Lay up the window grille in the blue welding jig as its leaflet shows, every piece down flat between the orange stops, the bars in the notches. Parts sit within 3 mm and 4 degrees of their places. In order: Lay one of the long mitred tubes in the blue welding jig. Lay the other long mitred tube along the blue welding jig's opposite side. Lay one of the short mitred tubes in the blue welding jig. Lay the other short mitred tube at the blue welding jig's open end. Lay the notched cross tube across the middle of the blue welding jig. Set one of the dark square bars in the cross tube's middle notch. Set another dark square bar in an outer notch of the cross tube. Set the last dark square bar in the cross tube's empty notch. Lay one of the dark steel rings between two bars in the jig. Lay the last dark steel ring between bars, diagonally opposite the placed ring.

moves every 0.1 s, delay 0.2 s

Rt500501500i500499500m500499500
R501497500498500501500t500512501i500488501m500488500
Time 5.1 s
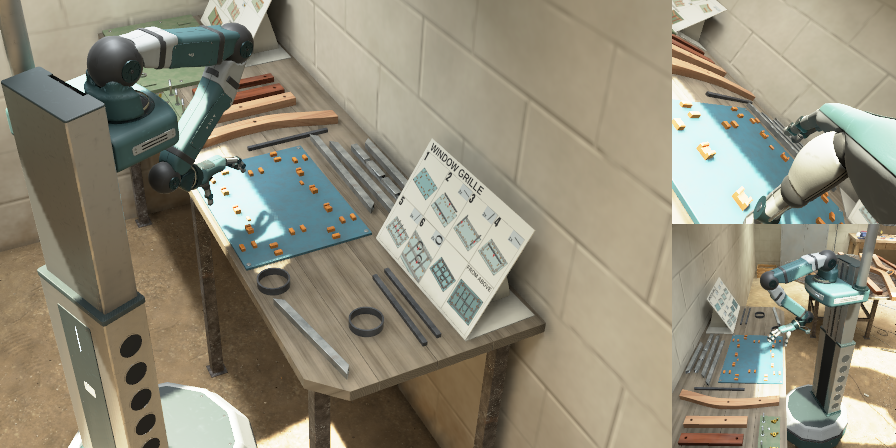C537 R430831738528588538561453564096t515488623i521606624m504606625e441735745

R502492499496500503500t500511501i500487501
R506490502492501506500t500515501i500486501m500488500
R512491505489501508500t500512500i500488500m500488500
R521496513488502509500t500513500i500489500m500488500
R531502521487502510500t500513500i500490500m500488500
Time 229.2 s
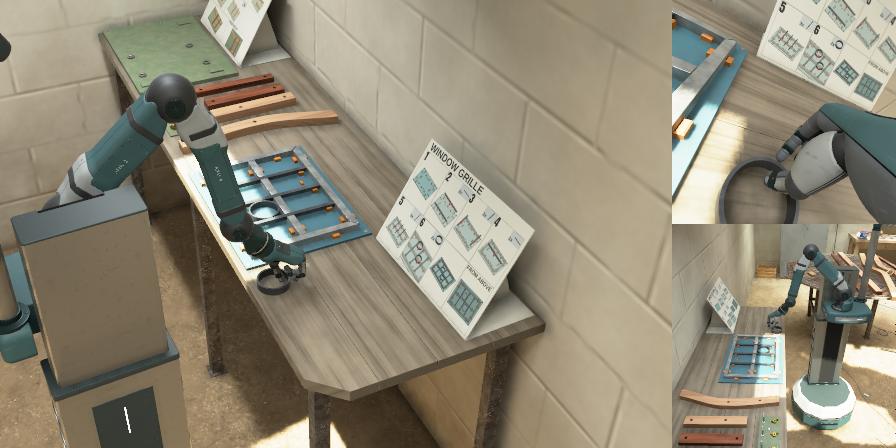C537 R474853670498598518600501508008t515531624i515563625m506544574e422717647

Rt500505500i501495500
Rt500504500
Rt500504500i500496500
Rt500504500i500495500
Rt500504500i499500500
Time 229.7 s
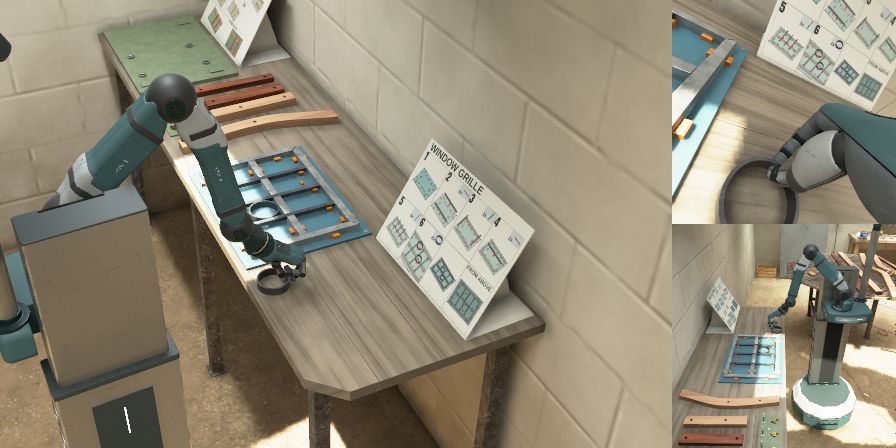C537 R474853670498598518600501508000t515538624i516557626m506544574e422717647

Rt500503499i501496499
Rt501507497i502492497m500500498
Rt501511495i502486495m500500497
Rt501511495
Rt501513496i502487495m500500497
Rm500500497
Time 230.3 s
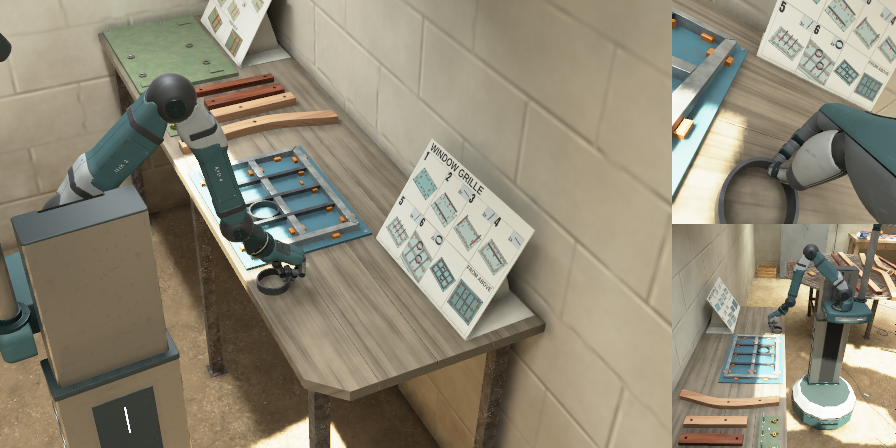C537 R474853670498598518600501508000t516541624i516554625m506544572e422717647

Rm500500497
Rt501513495m500500497
hold
Rm500500497
hold
hold
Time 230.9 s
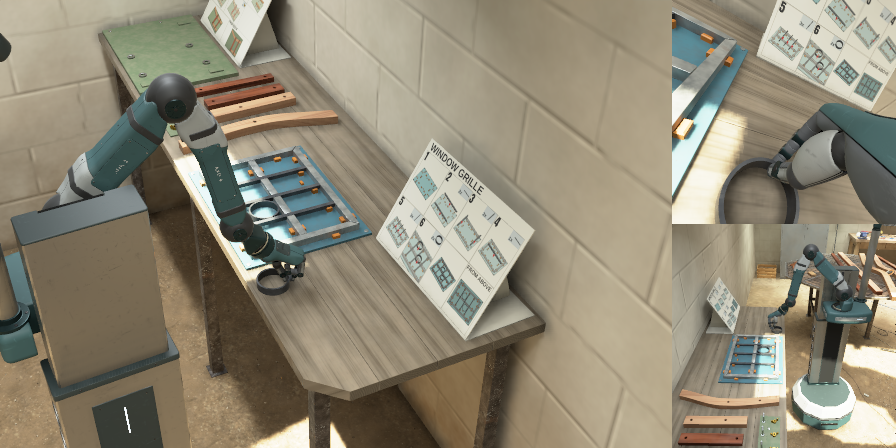C537 R474853670498598518600501508000t516541624i516554625m506544566e422717647

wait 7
R500492500
R500482500
R500471501
R500464504500499500500
R500462517500496500500
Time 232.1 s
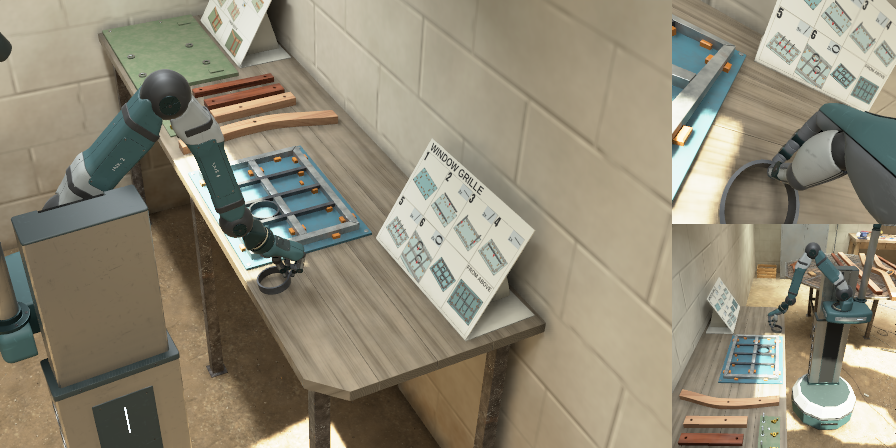C537 R474848670498598518600501508000t515540624i516554625m506544565e419715646

R500464532499492500500
R501473545499489501500
R502484554499488501500
R501494558500488501500
R500499559500489501500
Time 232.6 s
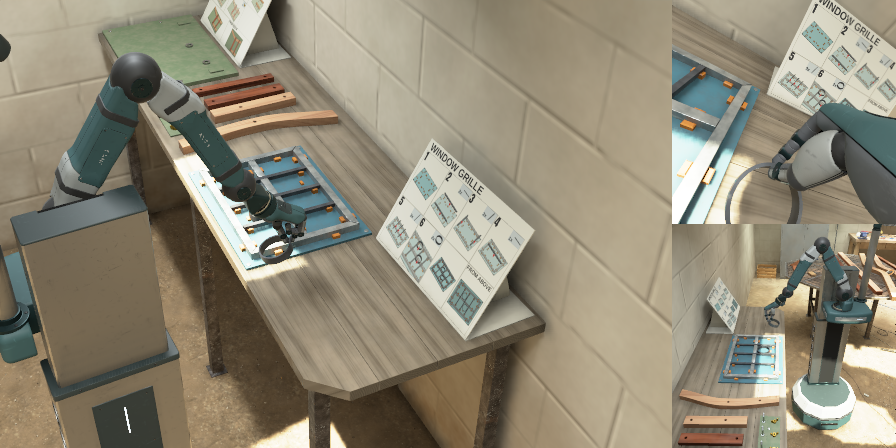C537 R475831685496599516598501520000t514540624i517553625m506544565e406706646

R500501559500489501500
R500502559500489500500
R499502559500490500500
R499503559500491500500
R499503559500491500500
